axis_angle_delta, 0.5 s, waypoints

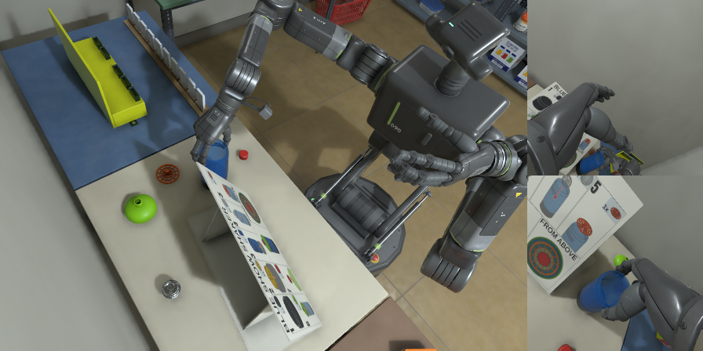R 575 -319 927, 0 -1 -100, 100 6 0, 74, tips 15 4 125, 24 93 126, 6 93 125, -10 40 62, -21 40 56. L 466 65 1297, 28 -96 9, -96 -28 -2, 96, tips 15 12 123, 21 -106 124, 4 -106 125, -13 -107 122, -28 -104 102. Base. Camera 934 136 1723, -43 -33 -84, -73 67 11

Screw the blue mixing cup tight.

right position: -0.1 0.1 -1.5; rotation: 0.00 0.00 -1.00 43.3; gripper: 5.8; thumb: 0.3 4.0 -0.7; index: -0.2 -2.2 0.0; middle: 0.0 -1.9 -0.2; ring: 0.0 0.1 -0.5; little: 0.0 0.1 -0.4
left position: -0.1 0.1 0.0; rotation: -0.61 -0.79 0.01 0.1
